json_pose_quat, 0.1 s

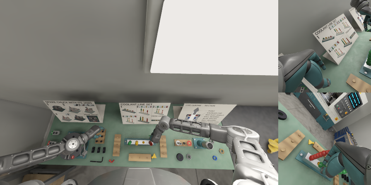R 158 -106 976, 5 33 -94, -99 17 0, 1, tips 16 35 124, 16 58 126, 7 45 62, -10 43 55. L 187 293 1025, -11 -18 -98, -88 47 1, 18, tips 15 -23 124, 15 -70 126, 6 -43 74, -10 -41 66. Base. Head 0 69. Camera 216 0 1816, 36 0 -93, 0 -100 0
{"right": {"position": [0.158, -0.106, 0.976], "rotation": [0.127, -0.637, 0.753, 0.109], "gripper": 0.001, "thumb": [0.016, 0.035, 0.124], "index": [0.016, 0.058, 0.126], "middle": [0.007, 0.045, 0.062], "ring": [-0.010, 0.043, 0.055]}, "left": {"position": [0.187, 0.293, 1.025], "rotation": [0.091, 0.512, -0.853, 0.049], "gripper": 0.018, "thumb": [0.015, -0.023, 0.124], "index": [0.015, -0.070, 0.126], "middle": [0.006, -0.043, 0.074], "ring": [-0.010, -0.041, 0.066]}, "base": [0.000, 0.000, 0.000], "head": [-0.001, 1.199]}

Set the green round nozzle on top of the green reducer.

{"right": {"position": [0.151, -0.086, 0.991], "rotation": [0.201, -0.556, 0.794, 0.143], "gripper": 0.000, "thumb": [0.018, 0.052, 0.118], "index": [0.019, 0.041, 0.119], "middle": [0.007, 0.044, 0.063], "ring": [-0.010, 0.043, 0.056]}, "left": {"gripper": 0.019, "middle": [0.007, -0.043, 0.074]}, "head": [-0.004, 1.197]}
